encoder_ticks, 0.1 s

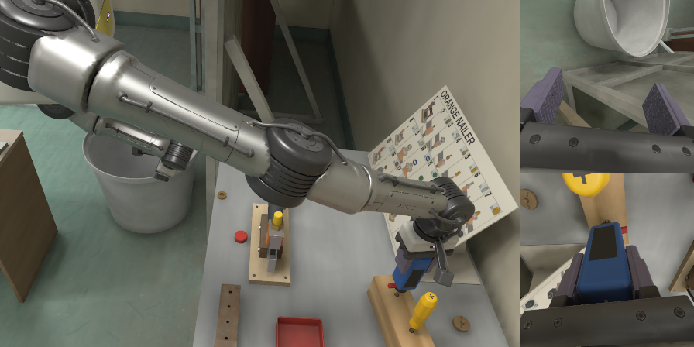R joints 69 22 -93 30 90 -68 -81, 677 -332 189, 0 0 -100, -100 1 0, 42. L joints -23 -4 -14 91 -44 -97 2, 161 236 -11, -25 65 -72, 38 75 54, 94. Torso joints 536. Base. Camera 236 -800 891, 16 72 -67, 99 -14 8
2836,2297,985,2387,3071,1275,1125,42,1785,2005,1893,3080,1549,948,2068,94,536,0,0,2048

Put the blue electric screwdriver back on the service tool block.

2835,2305,986,2401,3070,1284,1131,53,1785,2006,1893,3080,1549,947,2067,94,536,0,0,2048
